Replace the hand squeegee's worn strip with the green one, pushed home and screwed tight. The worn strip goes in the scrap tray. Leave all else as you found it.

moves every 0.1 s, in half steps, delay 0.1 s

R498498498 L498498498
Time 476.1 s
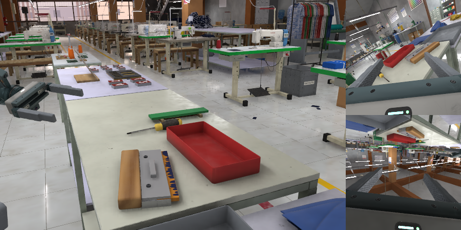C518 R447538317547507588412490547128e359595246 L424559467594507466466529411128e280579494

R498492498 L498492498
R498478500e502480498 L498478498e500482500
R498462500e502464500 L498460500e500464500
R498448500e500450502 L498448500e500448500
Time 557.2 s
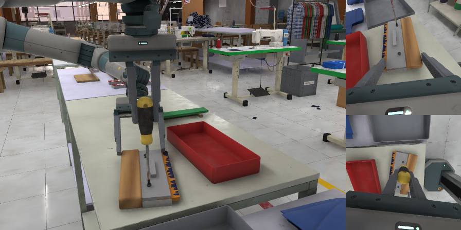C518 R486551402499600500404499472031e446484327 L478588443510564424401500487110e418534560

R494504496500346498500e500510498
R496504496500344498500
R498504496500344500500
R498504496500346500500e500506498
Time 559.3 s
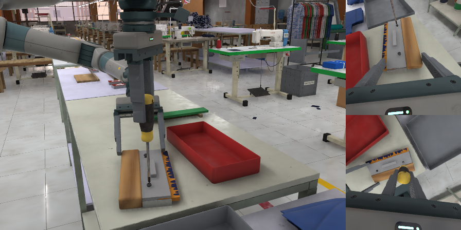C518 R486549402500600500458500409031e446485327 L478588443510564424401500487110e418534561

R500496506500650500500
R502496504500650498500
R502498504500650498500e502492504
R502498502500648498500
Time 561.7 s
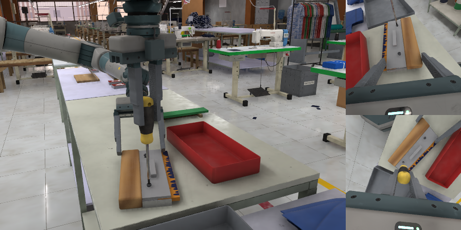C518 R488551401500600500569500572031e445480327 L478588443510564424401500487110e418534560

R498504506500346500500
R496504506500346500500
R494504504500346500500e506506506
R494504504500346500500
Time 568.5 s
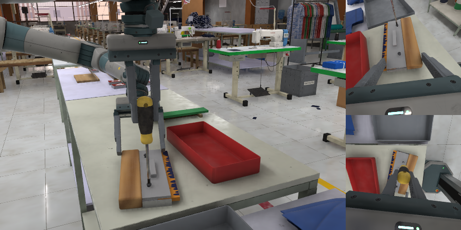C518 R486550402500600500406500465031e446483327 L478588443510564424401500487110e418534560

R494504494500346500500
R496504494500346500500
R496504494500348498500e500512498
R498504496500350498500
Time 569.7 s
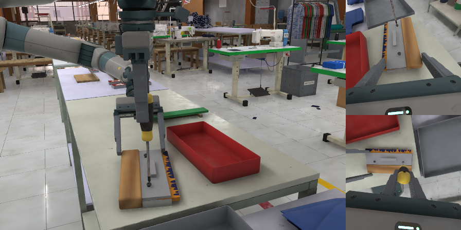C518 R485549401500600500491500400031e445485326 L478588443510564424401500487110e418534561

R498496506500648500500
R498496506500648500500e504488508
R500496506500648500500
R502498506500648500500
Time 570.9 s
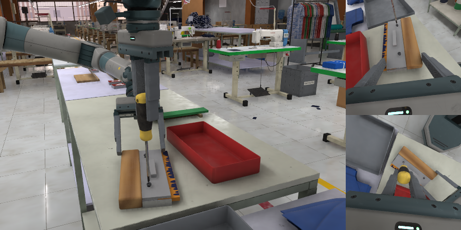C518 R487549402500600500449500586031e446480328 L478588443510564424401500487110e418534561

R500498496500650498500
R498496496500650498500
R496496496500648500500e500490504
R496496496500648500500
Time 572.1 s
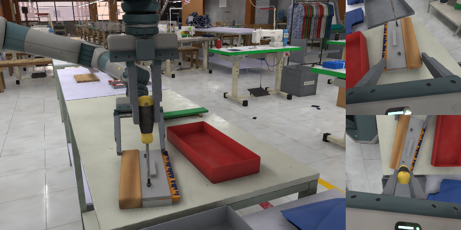C518 R487550400500600500597500522031e444478327 L478588443510564424401500487110e418534561

R500504502500452500500e508522502 L498498500500500500517
R502504502500404500500
R502504504500366500500
R502504504500352500500
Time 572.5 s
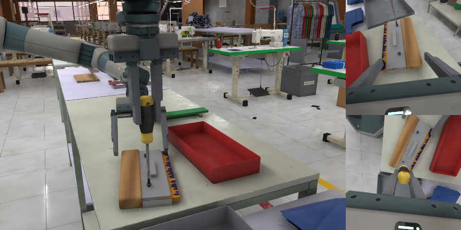C518 R487550401500600500587500550031e445480327 L478588443510564424401500487127e418534560

R500504506500348500500e508510506 L498486502
R498504506500346500500 L498470504
R496504506500346500500 L500456504
R496504506500346500500e506508504 L500450504
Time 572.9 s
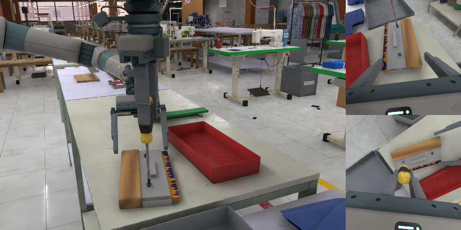C518 R488550401500600500531500595031e446482327 L478586443510564424401500487127e418533561

R494504504500346500500 L500458502
R494504504500346500500 L498472502
R494504502500346500500e504510502
R494504502500346500500
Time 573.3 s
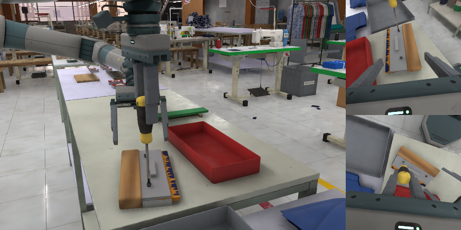C518 R487550402500600500440500580031e446483328 L479580444510564424401500487127e419529562

R492504500500346500500
R492504500500346498500e502508500
R492504498500346498500e502506502
R492504498500344498500e502506502
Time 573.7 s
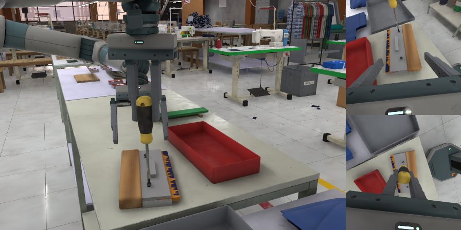C518 R486550403500600500400500508031e446484327 L479579444510564424401500487127e419528562

R494504496500344498500e502508502
R494504496498346500500
R496504494500346500500
R496504494500346498500
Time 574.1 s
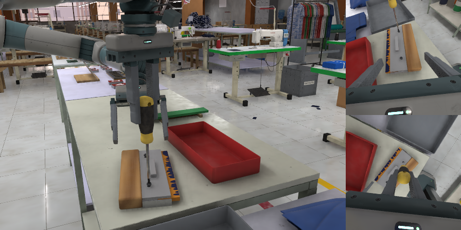C518 R486550402499600500429500430031e446485327 L479579444510564424401500487127e419529562

R498504494500346498500e500510498
R498504494500348498500
R500504496500354498500
R500496498500396500500
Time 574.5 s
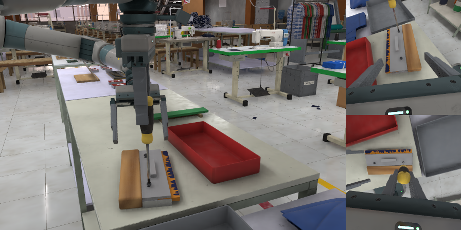C518 R485550401500600500506500400031e446487326 L478579444510564424401500487127e419529562

R500488500498452500500
R498486502498524500500e502488504
R496486504500584498500
R494490506500622498500
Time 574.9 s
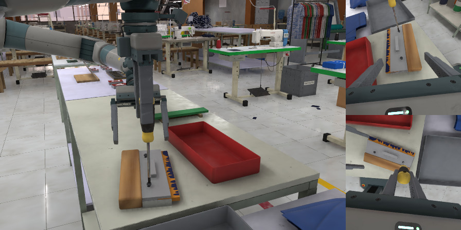C518 R486549401499600500532500405031e446487326 L479579444510564424401500487127e419529562

R496494506500640498500
R498496506500646500500e506490510
R500496506500648500500
R500496506500650500500
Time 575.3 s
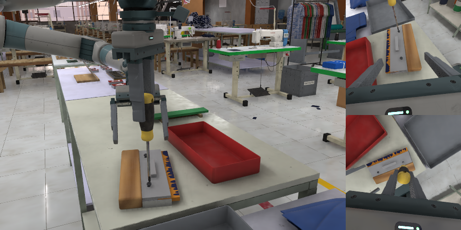C518 R486549402500600500452500412031e446486327 L479579444510564424401500487127e419528562

R500498506500650500500e504492506
R500498504500650498500
R502498504500648498500
R502496502500648498500e502488506
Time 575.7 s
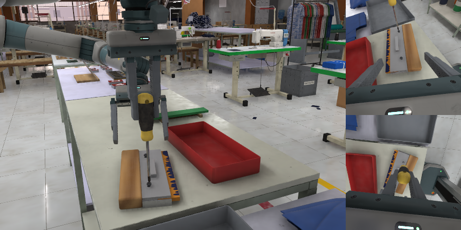C518 R486549402500600500403500477031e446484327 L479579444510564424401500487127e419528562

R502496502500650500500
R502496500500650500500
R502498500500650500500
R502498498500648498500e500488504
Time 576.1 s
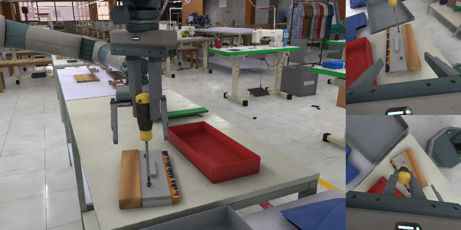C518 R487549402500600500413500549031e446483328 L479579444510564424401500487127e419529562

R502496498500648498500
R500496496500650498500
R498496496500650500500
R498498496500650500500e500492502
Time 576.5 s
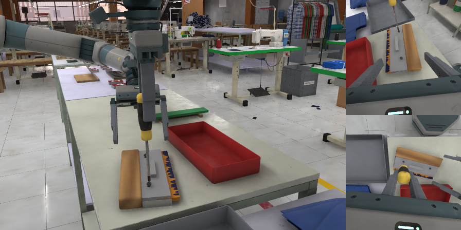C518 R488548402500600500488500599031e446481328 L479579444510564424401500487127e419528562

R498498496500650500500
R496498496500650500500
R494496496500648500500e498490502
R494498496500648500500
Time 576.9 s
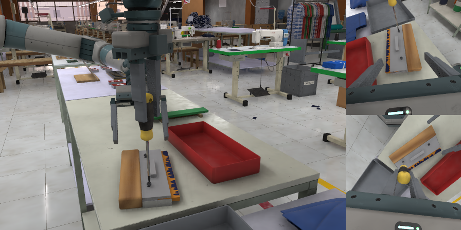C518 R488549401500600500566500575031e445480327 L479579444510564424401500487127e419528562

R494504498500616500500
R494514500
R496514502498498500500
R500508502498430500500
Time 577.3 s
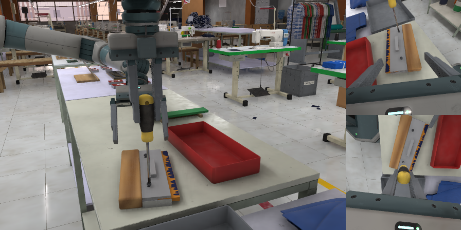C518 R487550400500600500597500526031e444480327 L479579444510564424401500487127e419529562

R500504504500382500500e508506508
R502504504500358500500
R500504504500350500500
R498504506500348500500e508510506
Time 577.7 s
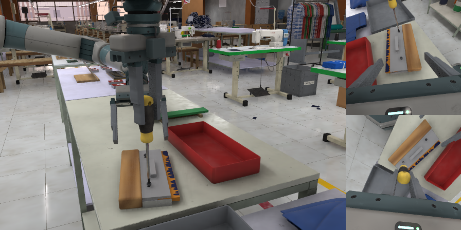C518 R488550401500600500564500576031e445481327 L478579444510564424401500487127e419529562

R498504506500346500500
R496504506500346500500e508506508
R496504504500346500500
R494504504500346500500
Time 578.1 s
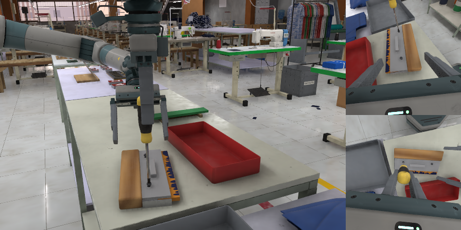C518 R488550402500600500485500599031e446482328 L479579444510564424401500487127e419529562

R494504504500346500500e506510504
R492504502500346498500
R492504502500346498500e504506504
R492504500500346498500e502506502
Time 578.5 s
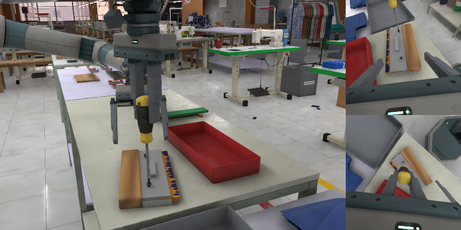C518 R487550402500600500416499554031e446483328 L478579444510564424401500487127e419529562

R492504500498344498500e502508500
R492504498498344498500e502510500
R494504496498346498500e502510500
R494504496500346500500
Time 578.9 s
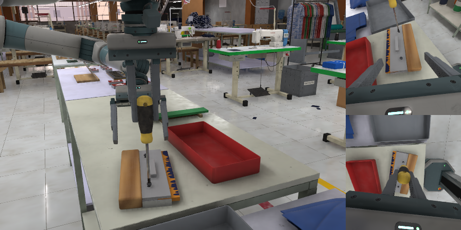C518 R486550402500600500404500471031e446484327 L479579444510564424401500487127e419529562

R496504496500346500500
R496504494500346500500e502510500
R496504494500346498500
R498504494500348498500
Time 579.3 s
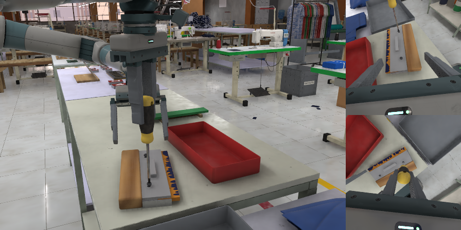C518 R486550402499600500459500409031e446486327 L479579444510564424401500487127e419529562

R498504496500348498500e500508498
R500504496498374500500
R500504498500420500500
hold
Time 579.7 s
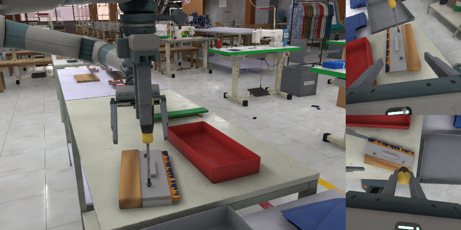C518 R486550401500600500534500406031e445487326 L478579444510564424401500487127e419529562

hold
R498504500500494498500
hold
R498504502
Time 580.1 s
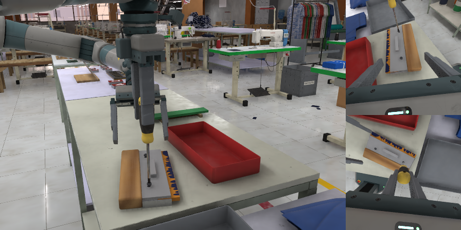C518 R486550401500600500543500410031e445487326 L479579444510564424401500487127e419529562

R498502502498500500500 L500496496500500500460
R498498502498508500500 L509480472500500500460
R498490502500516500500 L520464439500500500460
R496482500500516498500 L533464403500500500460
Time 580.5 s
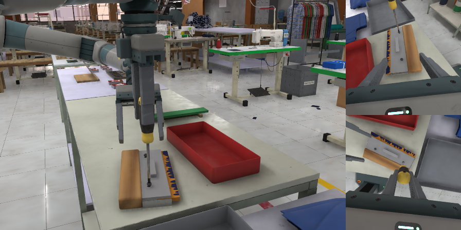C518 R486550401499600500541500409031e446487326 L479578442510564424401500487087e420528561

R492476504 L542480379500500500460
R473480521 L540514385500500500460
R451486540 L531546407500498500487
R436492554 L518564443
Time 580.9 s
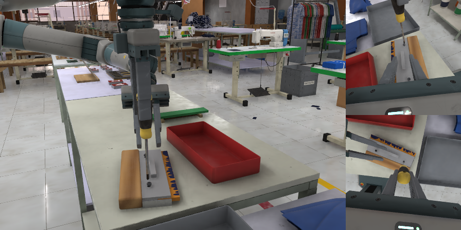C518 R485548401500600500536500407031e445486326 L485575425509565424401500488037e427526545

R434496556 L507566474
R449506542500500502500e512490516 L502546494
R469514523e508498510 L498526498
R486522508 L498508500500500498500
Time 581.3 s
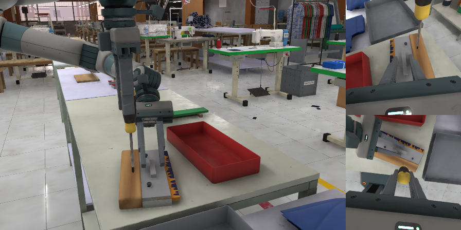C518 R475548410500600499536499407031e448484329 L488586418509564424401499487034e428533536

R494524502
R496518500
R496508502
hold
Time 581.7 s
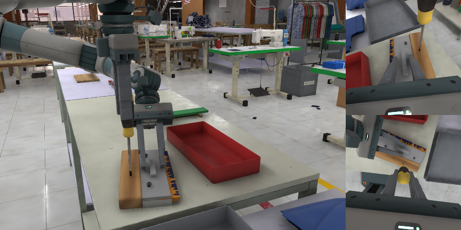C518 R474550410500600500536500407031e448485330 L488587418510564424401500487034e428534536

hold
hold
hold
L498498500500500500465
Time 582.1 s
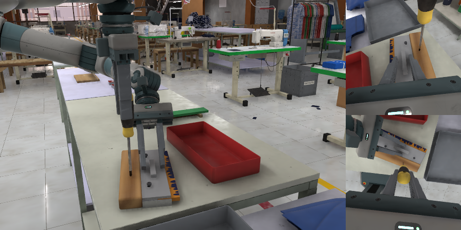C518 R474550410500600499536499407031e449485330 L488587418510564424401500487034e428534535

hold
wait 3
L498498502
L498494502
L498490502
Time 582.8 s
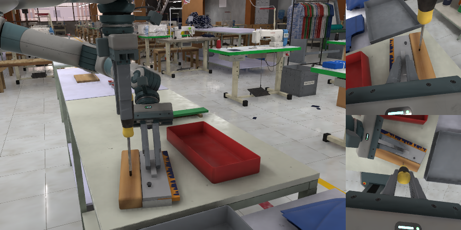C518 R474550410500600499536499407031e449485330 L488587418510564424401500487013e428534535

L498486502
L498484500
hold
L498490502
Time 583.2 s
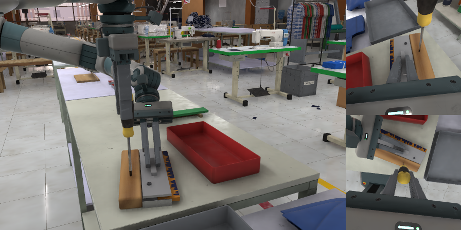C518 R474550410500600499536499407031e449485330 L488585418510565424401500487013e428533536

L498492502
L498492502
hold
L498492502
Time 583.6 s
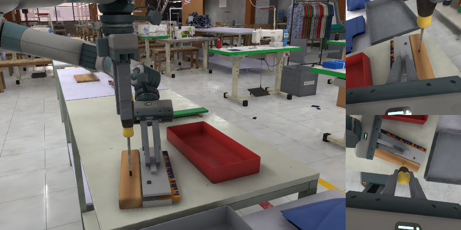C518 R474550410500600499536499407031e449485330 L488585418510565424401500487013e428532536

hold
L498492502
hold
L498492500
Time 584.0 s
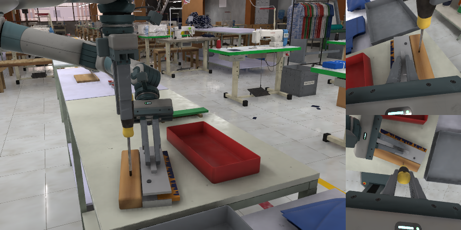C518 R474550410500600499536499407031e449485330 L488584418510565424401500487013e428532536

hold
L498492500
hold
hold
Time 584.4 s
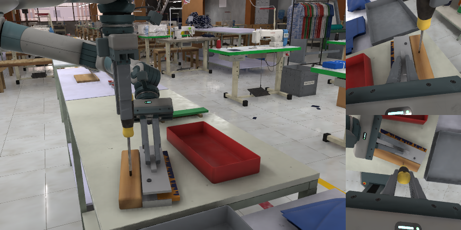C518 R474550410500600499536499407031e449485330 L488583418510565424401500487013e428531536

hold
L496476514
L493458532e499474532
L486458572e488476566
L479472609e471486597
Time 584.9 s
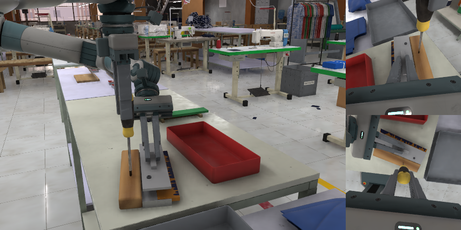C518 R474550410500600500536500407031e449485330 L488581420510565424401500487013e428530538

L474488637498502500500e458500613
L473494647e448508616
L471498651
L471498651
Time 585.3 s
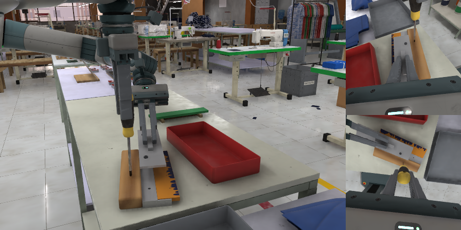C518 R474550410500600499536499407031e449485330 L485578439510564424401500487013e423528555

L471498651
L473498651
L473498651
L469500647
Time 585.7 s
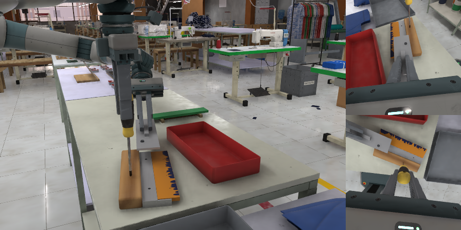C518 R474550410500600499536499407031e448485330 L481577461510564424401500488013e411529573

L446500622500502500500
L427508590
L430538554e440516550
L447570526
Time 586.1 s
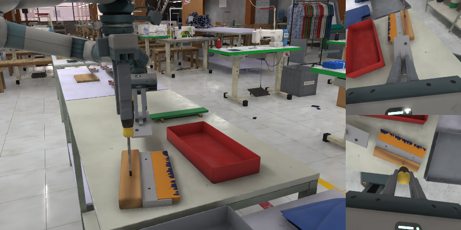C518 R474550410500600499536499407031e448485330 L475578483509564424401500488013e399530587

L470574509
L488558502
L496532500
L496514500
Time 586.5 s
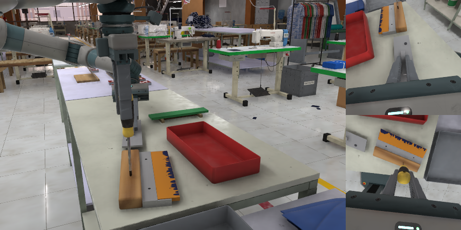C518 R474550410500600499536499407031e448485330 L467589488509564424401500488013e393535590

hold
hold
L498498500
hold
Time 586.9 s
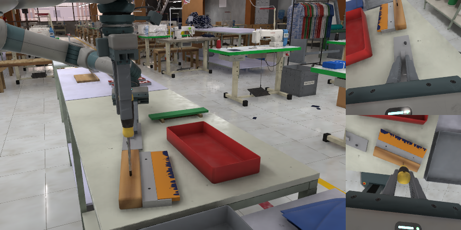C518 R474550410500600499536499407031e448485330 L466591488509564424401500488013e392536590

hold
L500498500500500500521
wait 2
L498500500
L498494498
L504462486500500502500
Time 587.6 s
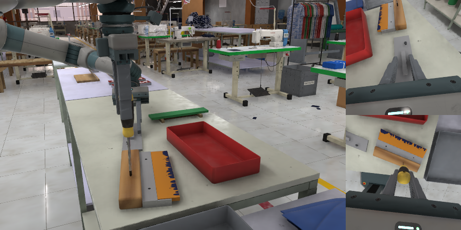C518 R474550410500600499536499407031e448485330 L466591488509564424401500489034e393536590

L513430470500500504500
L530430433500500508500
L547452398500500512500
L560478372499498516500e603488395
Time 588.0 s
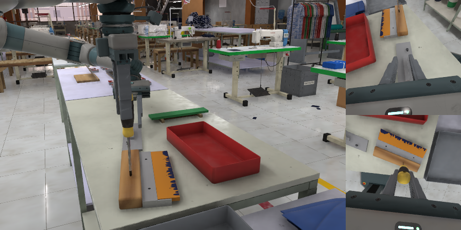C518 R474550411500600499536499407031e448485330 L468583484508564424401498488034e397532588

L568490358499498516500e606496375
L567496354499498516500e600496365
L569498352499498516500
L569498352499498516500
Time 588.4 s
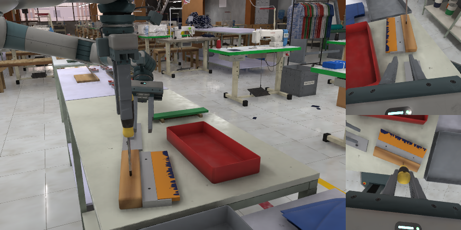C518 R474550410500600499536499407031e448485330 L477580465502564423401490488034e414531570

L569500352499496516500
L569498352497496516500
L564498360496496514500
L545498399496498510500
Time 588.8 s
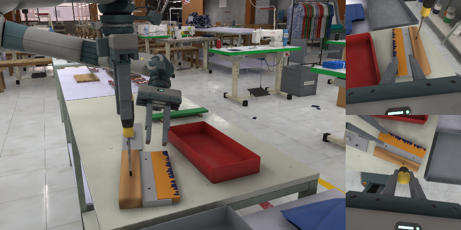C518 R474550410500600500536500407031e448485330 L491580438496563423403479488034e427531543

L522498443
hold
L500498498500498500500
hold
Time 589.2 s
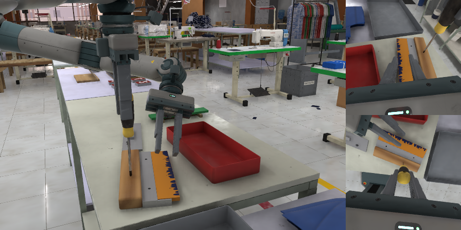C518 R474550410500600500536500407031e448485330 L496580424493562422404474488034e431530526

hold
hold
R498512500 L497522480500500498492
R498516500 L495544462500502498500
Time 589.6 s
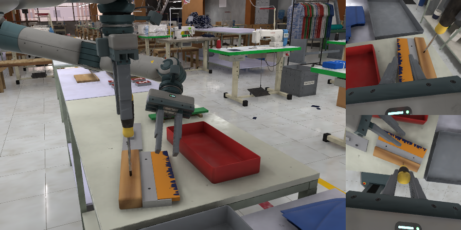C518 R474550410500600500536500407031e449485330 L496580424493562422404474487034e431530526

R498518500 L493552462
L495544476
L496534492
L496528498
